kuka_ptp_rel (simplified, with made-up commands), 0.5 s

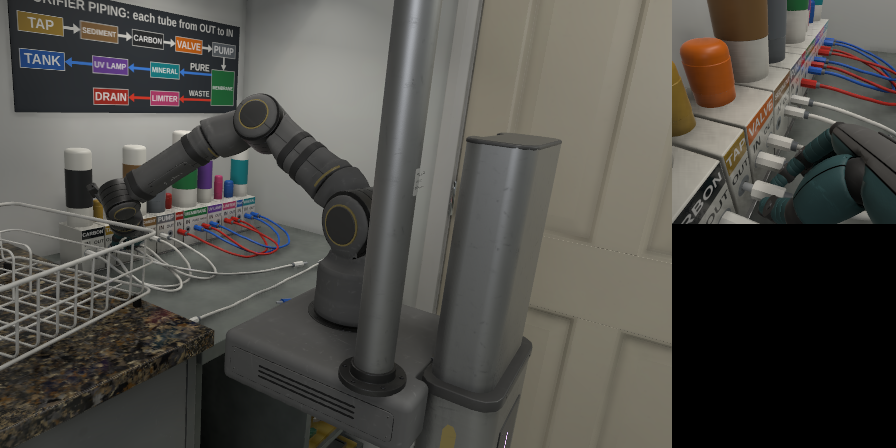R joints 11 55 33 82 89 -59 -5, 649 10 53, 65 8 -76, -4 -99 -14, 2, tips 13 29 104, 14 51 105, 5 38 52. Torso joints 579. Base. Camera -312 725 447, 48 -84 -26, -85 -52 9

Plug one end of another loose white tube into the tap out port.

PTP_REL {A1 -1.50, A2 2.66, A3 -0.02, A4 -5.06, A5 0.17, A6 -0.08, A7 -2.10}
GRIP(0.0)
SET_thumb({thumb_x 2.5, thumb_y 15.6, thumb_z -10.4})
SET_index({index_x 3.8, index_y -14.9, index_z -11.0})
SET_base({forward -0.3, left 0.1, turn_left -0.01})
